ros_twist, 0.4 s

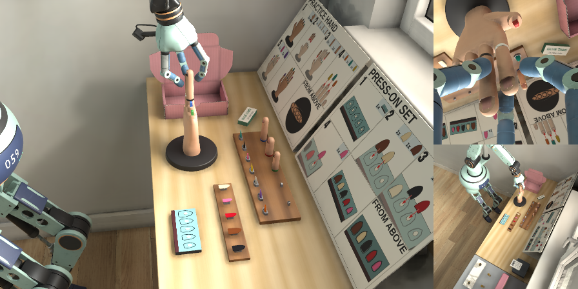R 455 131 214, 21 10 -97, 64 74 21, 33, tips 0 -24 146, 21 12 146, -21 12 146. Camera 586 -786 747, -5 78 -62, 100 8 2

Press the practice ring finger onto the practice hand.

twist: {linear: {x: 0.043, y: 0.008, z: 0.131}, angular: {x: 0.00, y: 0.00, z: 0.00}}
gripper: {position: 0.033}
thumb: {thumb_x: 0.000, thumb_y: 0.000, thumb_z: 0.000}
index: {index_x: 0.000, index_y: 0.000, index_z: 0.000}
middle: {middle_x: 0.000, middle_y: 0.000, middle_z: 0.000}
